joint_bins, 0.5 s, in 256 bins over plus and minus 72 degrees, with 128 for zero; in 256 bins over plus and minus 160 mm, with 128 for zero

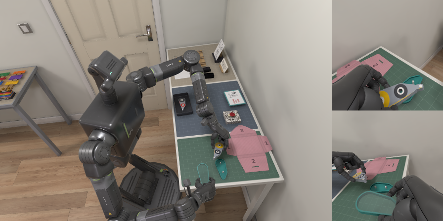R joints 20 31 -15 104 79 -67 20, 443 -104 80, -27 75 -60, 94 34 0, 21, tips 14 24 125, 14 75 125, 6 45 63, -10 43 56, -22 42 51. L joints 96 45 -114 112 46 -38 98, 488 85 82, -3 -44 -90, -100 4 2, 22, tips 15 -21 124, 16 -71 125, 7 -45 63, -10 -42 56, -22 -42 51. Torso joints 311. Base. Camera 500 -544 1056, -27 62 -73, 95 29 -11

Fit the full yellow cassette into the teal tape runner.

128 128 128 128 128 128 128 16 128 128 128 128 128 128 128 128 128 128 128 128 128 128 128 123 105 133 125 123 79 163 18 128 128 128 128 128 128 128 128 128 128 128 128 128 128 128 128 128 128 128
